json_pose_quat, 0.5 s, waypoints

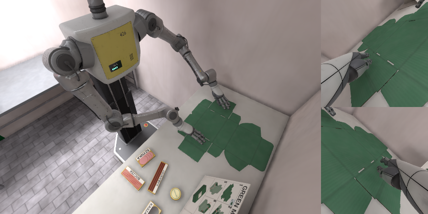R 509 118 817, 7 2 -100, 96 27 7, 39, tips 30 104 101, 29 154 104, 5 166 110, -19 156 105. L 504 502 818, 7 -2 -100, -97 21 -7, 38, tips 30 -105 101, 28 -152 108, 5 -166 110, -19 -156 106. Base. Camera 725 -343 1723, -45 45 -77, 75 66 -5
{"right": {"position": [0.509, 0.118, 0.817], "rotation": [0.021, 0.606, 0.795, 0.028], "gripper": 0.039, "thumb": [0.030, 0.104, 0.101], "index": [0.029, 0.154, 0.104], "middle": [0.005, 0.166, 0.110], "ring": [-0.019, 0.156, 0.105]}, "left": {"position": [0.504, 0.502, 0.818], "rotation": [0.020, -0.626, 0.779, -0.027], "gripper": 0.038, "thumb": [0.030, -0.105, 0.101], "index": [0.028, -0.152, 0.108], "middle": [0.005, -0.166, 0.110], "ring": [-0.019, -0.156, 0.106]}, "base": [0.000, 0.000, 0.000]}

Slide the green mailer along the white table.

{"right": {"position": [0.507, 0.116, 0.779], "gripper": 0.040, "thumb": [0.031, 0.104, 0.101], "index": [0.029, 0.155, 0.105], "middle": [0.004, 0.165, 0.111], "ring": [-0.019, 0.155, 0.106]}, "left": {"position": [0.497, 0.499, 0.780], "rotation": [0.020, -0.630, 0.776, -0.027], "thumb": [0.031, -0.105, 0.101], "index": [0.029, -0.154, 0.105]}}
